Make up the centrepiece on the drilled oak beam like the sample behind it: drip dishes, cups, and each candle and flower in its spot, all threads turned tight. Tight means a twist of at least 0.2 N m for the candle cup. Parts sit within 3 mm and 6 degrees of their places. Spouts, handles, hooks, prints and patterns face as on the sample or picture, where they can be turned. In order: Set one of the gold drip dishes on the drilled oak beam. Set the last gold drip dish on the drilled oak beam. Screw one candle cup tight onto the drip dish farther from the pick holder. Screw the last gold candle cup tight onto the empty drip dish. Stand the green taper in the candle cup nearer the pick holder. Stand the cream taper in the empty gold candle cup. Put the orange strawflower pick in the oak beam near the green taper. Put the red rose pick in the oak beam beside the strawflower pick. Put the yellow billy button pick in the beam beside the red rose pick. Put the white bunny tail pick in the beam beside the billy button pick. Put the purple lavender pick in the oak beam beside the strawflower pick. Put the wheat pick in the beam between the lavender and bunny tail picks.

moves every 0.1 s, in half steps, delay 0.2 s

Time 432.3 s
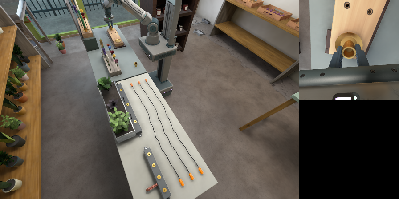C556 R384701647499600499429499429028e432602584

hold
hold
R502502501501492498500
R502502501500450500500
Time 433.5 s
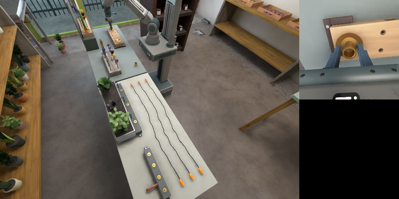C556 R384701647500600500561500421038e439596595

R500500500498374499500
R500500500498374499500
R500500500498382499500
R500500500500422500500
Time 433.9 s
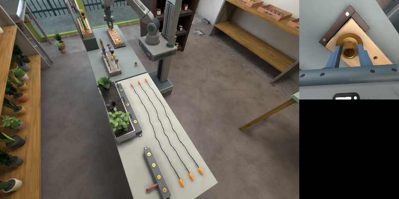C556 R384701647500600500600500498038e443594601

R500500500500468500485
hold
hold
hold
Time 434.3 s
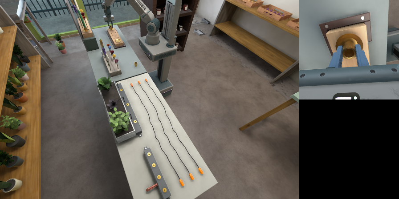C556 R384701647500600500595500532028e444594604

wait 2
R500500500500550500500
R500500500500598500500e489504479
R500500500500622500500
R500500500502622501500
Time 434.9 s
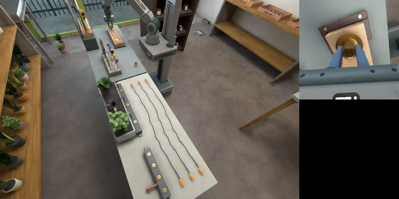C556 R384701647500600500600500500028e443594602

R500500500502624501500
R500500500502626501500
R500500500500628500500
R500500500502628501500
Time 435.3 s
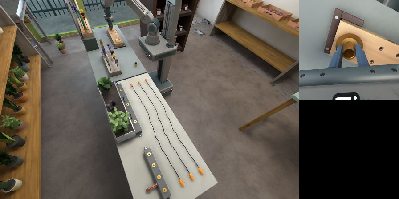C556 R384701647500600500566500425028e439596595

R500498500503630499500
R500500500503622499500
R500500500502580501500
hold
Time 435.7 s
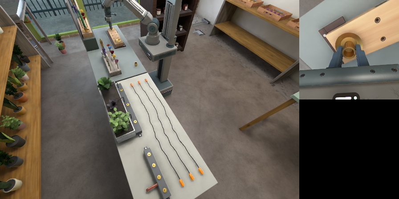C556 R384701646501600499486499401029e435600588

R502500501502510501500
hold
R500500500502504501513
hold
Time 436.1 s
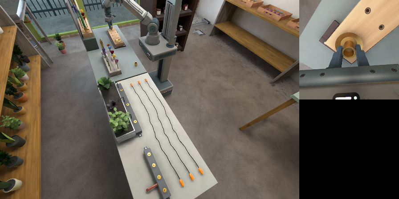C556 R384701647500600499472499404028e434600587

hold
hold
hold
hold
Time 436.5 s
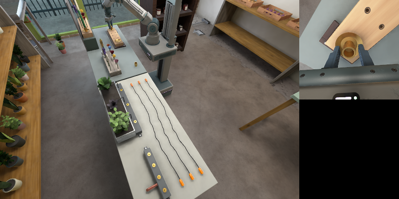C556 R384701647500600500471500404041e434600587

R502478501
R502458497
R509454485
R520468468500498500500
R535478442501488498500
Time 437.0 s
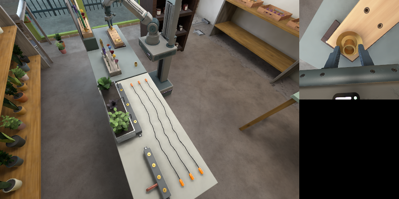C556 R384696646499600500471500404041e437597585

R550484418499476497506e550440456
R558490402498454499500
R560492401498434499500
R560496401500422500500
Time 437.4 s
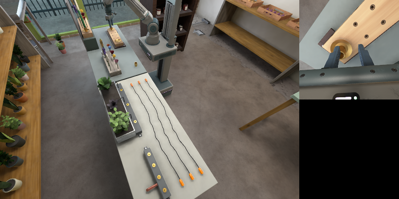C556 R394691630500600500487500401047e446585577

R559498400500420500500
R560500401498422499500
R560502401499422497500
R560506401499422497500
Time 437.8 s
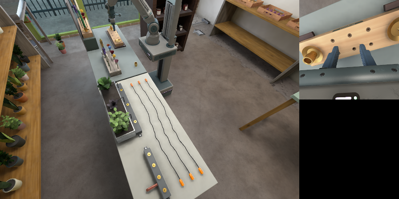C556 R406691610499600500542501409047e461574571

R560508401498422499500
R559508403498422499500
R560510401498422499500
R560510401498422499500
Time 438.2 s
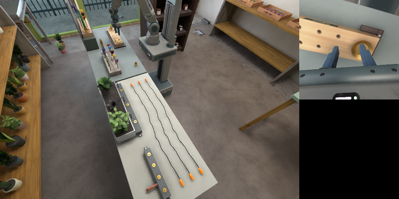C556 R418692590500600500584500445047e473568568

R560512401500422500500
R559512403500422500500
R559514403498422499500
R558512402498422499500
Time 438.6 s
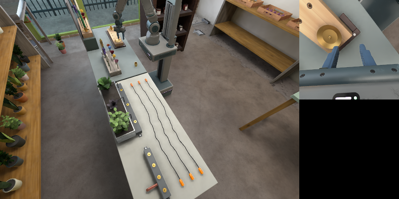C556 R430695569499600501600501499047e482564565

R558512402498422499500
R559510400500422500500
R558510402501422498500
R558508402499422497500
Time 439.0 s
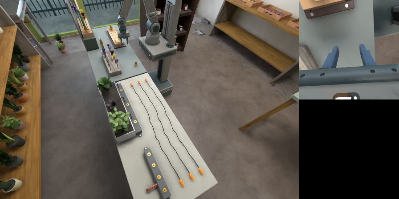C556 R441697551500600500589500546047e487564562

R559510400498422499500
R559510400498422499500
R560508401498422499500
R559508403498424499500
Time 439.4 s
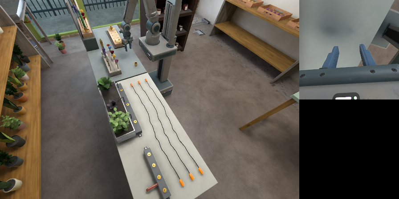C556 R454699528500600500544500590047e488564555

R560508405498426499500
R557510411500440500500
R551508421500460500500
R539506440500480500500e495512469
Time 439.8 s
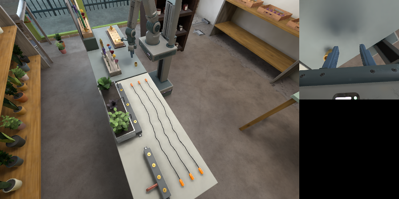C556 R465701511500600500499500600047e488566546

R528504458e495508481
R513502480498500499500e497504489
hold
R500500500
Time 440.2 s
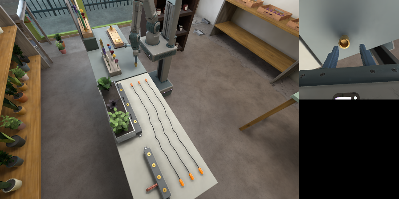C556 R472702499500600500486500599047e488568541

hold
hold
hold
R495516497500500500493
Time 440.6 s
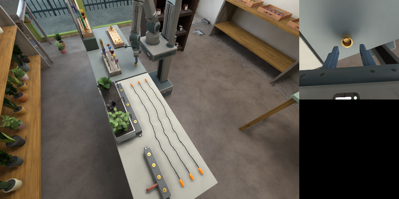C556 R472702499500600500486500599047e488568541

R491532492
R492540490
R494538494
R498532496
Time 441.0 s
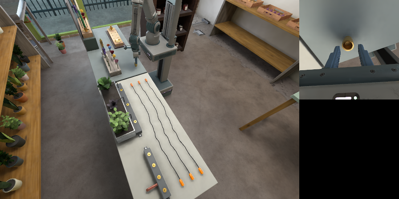C556 R471707497500600500486500599040e485571536

R498526499
R500514500
hold
R500500500
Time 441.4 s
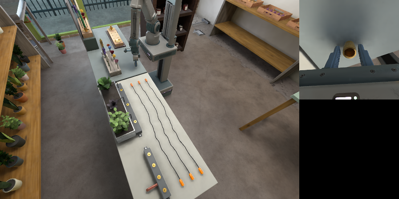C556 R471713497500600500486500599040e483574532

R500500500500500500483
hold
hold
hold
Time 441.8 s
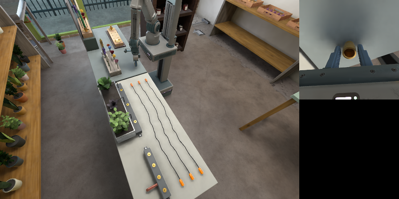C556 R471713497500600500486500599028e483574531

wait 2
R499484502500498500500
R496470507500492500500
R483466527500474500500
R468470553500454500500
R451476576500434500500
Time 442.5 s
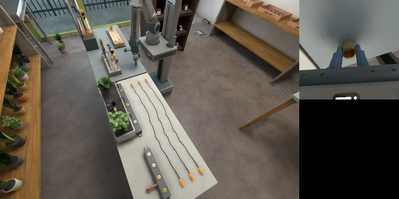C556 R470709498500600500482500598028e484571537

R443478589501422498500
R439482596501418498500
R438482598500416500500
R438486598500416500500
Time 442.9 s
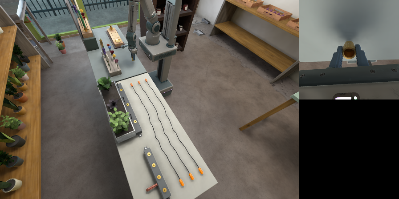C556 R459704516500600500433500574028e479567553

R439488596500416500500
R437490595500416500500
R436488597502416501500
R434486596502416501500
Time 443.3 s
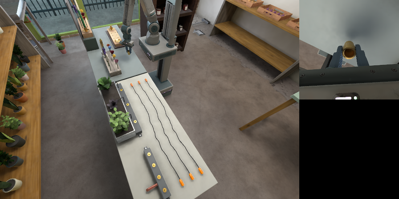C556 R448701534501600499405501532028e476566568

R437482595500416500500
R437482595500414500500
R436482597500414500500
R436486597500416500500e493516580
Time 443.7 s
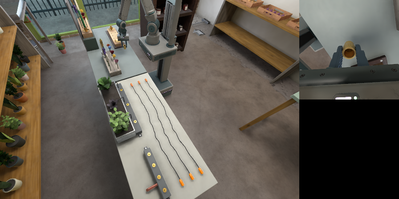C556 R435698553501600500404500473028e475567582

R437490595500418500500e491522584
R442496591499420502500
R447500583499428502500
R460504562500446500500
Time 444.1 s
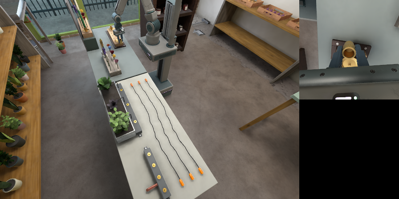C556 R422696574501600500435500424028e474571599

R473504540502464501500
R488502516502482501500
hold
hold
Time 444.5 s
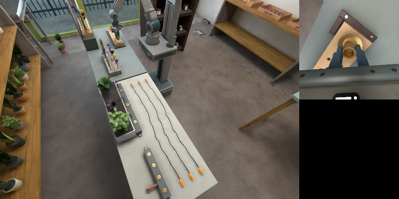C556 R415696585500600500466500406028e472575608

R500500500
hold
R498502496
R494506491
R495508492
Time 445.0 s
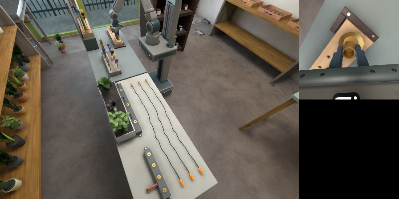C556 R415697585500600500466500406028e472575607

R498510496
R500510500
R500510500
R500510500
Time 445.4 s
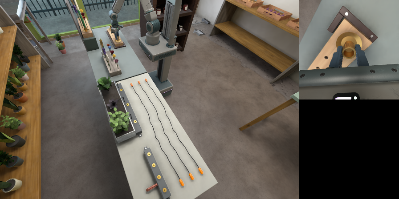C556 R414698584500600500466500406028e469576607

R500510500
hold
R500506500
hold
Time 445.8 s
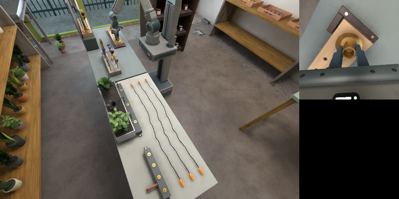C556 R414700584500600500466500406028e468577608

hold
R500506500500548500500
R500506500500598500500
R500506500500626500500
R500506500500628500500
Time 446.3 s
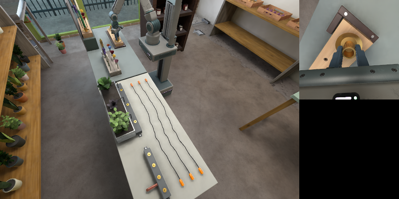C556 R414700584500600500447500415028e468576604

R500506500500628500500
R500506500502628501500
R500506500502628501500
R500506500502628501500
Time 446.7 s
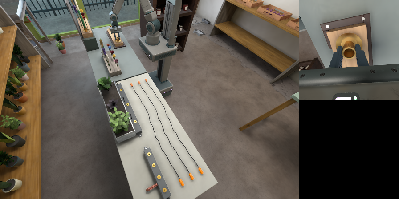C556 R414700584500600500401500488028e468573595

R500506500502628501500
R500506500502628501500e492498467
R500506500502628501500
R500504500503628499500
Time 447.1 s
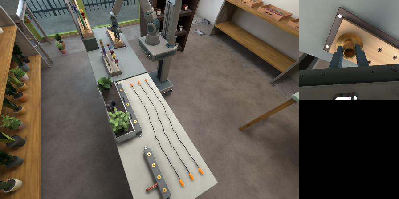C556 R414700584500600500437500577028e467571587

R499504502503628499500
R499504502502628501500
R499504502503628499500
R499504502503628499500
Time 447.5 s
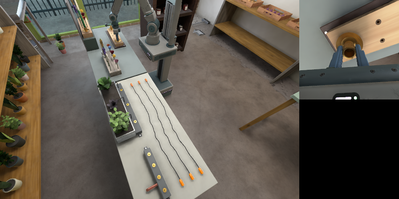C556 R414700584500600500510500600028e467571581

R499504502503630499500
R499504502503630499500
R499504502502628501500
R499504502503628499500e494506468
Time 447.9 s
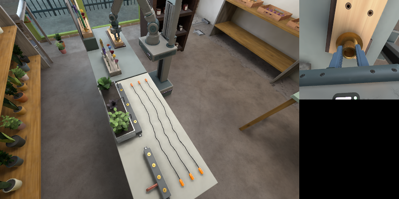C556 R414700584500600500590500545028e466571573

R499504502501628498500
R499504502502628501500
R499502502502628501500
R499502502500628500500
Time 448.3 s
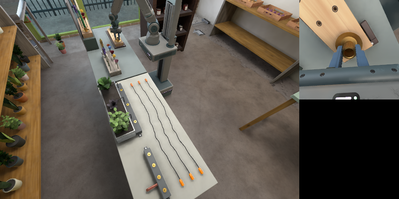C556 R414700584500600500591500458028e465572567

R499502502502628501500
R500502500502620501500
R500502500502578501500
R500502500502532501500
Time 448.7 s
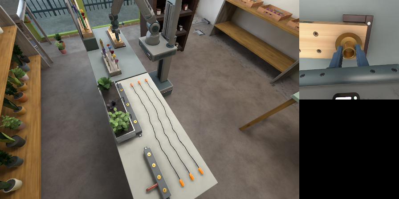C556 R414700584500600500535500406028e464573559

hold
hold
R500500500501500498510
R500498500501492498500
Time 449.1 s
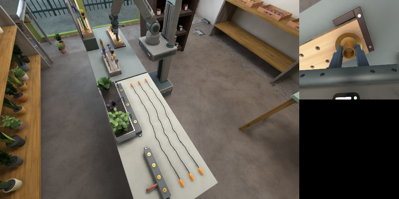C556 R414700584500600500512500401028e464574557

R500498500502450501500
R500500500500404500500
R500500500500378500500
R499500502500374500500
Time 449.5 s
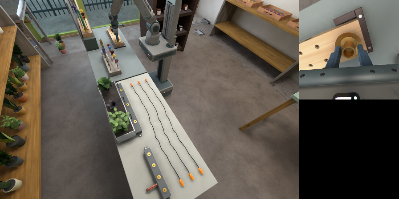C556 R414700584500600500533500406038e464573560

R500500500498374499500
R500500500498374499500
R500500500500374500500
R500500500500374500500e504496540
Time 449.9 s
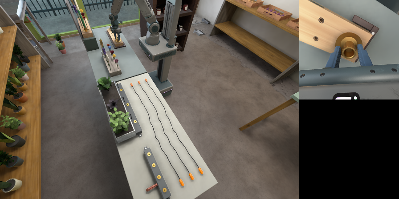C556 R414700584500600500594500467038e465572567

R500500500501374498500
R499500502499374497500
R500500500498374499500
R500498500498374499500
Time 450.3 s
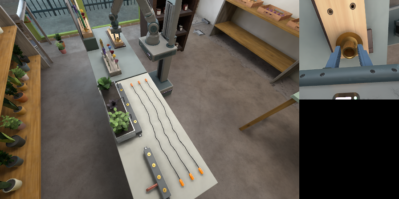C556 R414700584500600501585500553038e466571575

R502500501500374500500
R501500498500374500500
R501500498498374499500
R500500500499374497500
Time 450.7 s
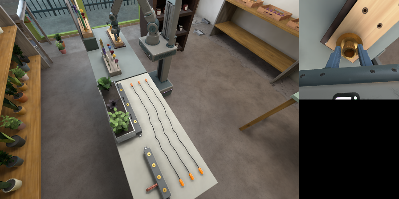C556 R414700584500600500501500600038e467571581

R499500502500374500500
R500500500500374500500
R503500499500374500500e503506542
R500500500500374500500
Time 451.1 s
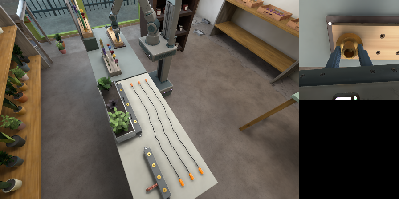C556 R414700584500600500423500563038e467572588

R500500500498376499500
R500500500498374499500
R500500500500374500500
R500500500500374500500
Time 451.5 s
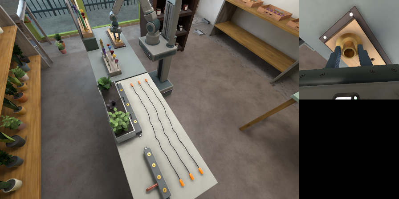C556 R414700584500600500402500480038e468573597

R500500500500374500500
R500500500498382499500
R500500500500424500500
R500500500500470500486
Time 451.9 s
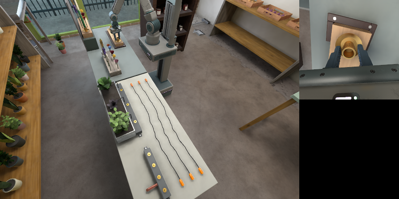C556 R414700584500600500453500412038e468576605

hold
hold
hold
R500500500500508500500
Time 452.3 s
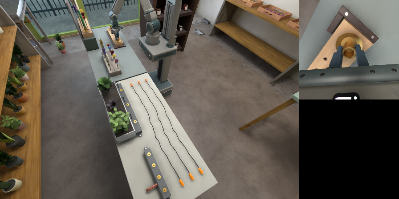C556 R414700584500600500466500406028e468576607

R500500500500550500495
R500502500500596500500
R500502500500622500500
R500502500500626500500
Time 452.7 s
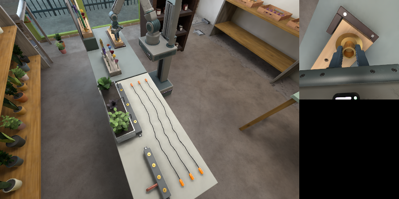C556 R414700584500600500437500422028e468575603

R500502500502626501500
R500502500502626501500
R500502500502626501500
R500502500502626501500e499494467
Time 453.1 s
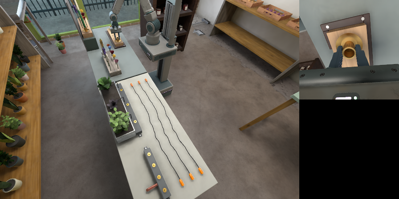C556 R414700584500600500401500489028e468573594

R500502500502626501500
R500502500502626501500
R500502500502626501500
R500502500502626501500
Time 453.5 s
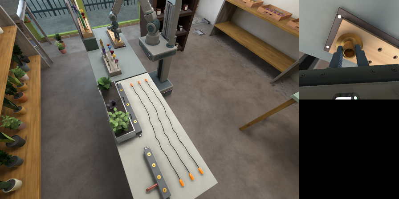C556 R414700584500600500430500571028e467572587

R500502500503626499500
R500502500503626499500
R500502500503626499500
R500502500503626499500
